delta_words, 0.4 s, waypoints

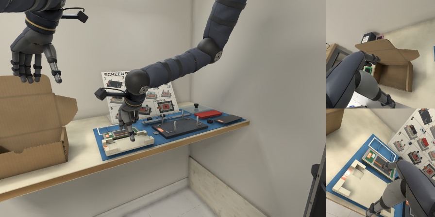R -140 243 556, -1 100 2, -48 -2 88, 96, tips 15 -12 123, 23 106 124, 6 106 125, -9 41 67, -21 39 59. L -341 34 474, 0 100 0, 90 0 -44, 96, tips 15 12 123, 21 -106 124, 4 -106 125, -13 -107 122, -28 -104 102. Camera 301, -1 27 96, 100 3 0

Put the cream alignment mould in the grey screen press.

R right 1 down 40 near 1 cw 1t500500500i500500500l500499500 L right 0
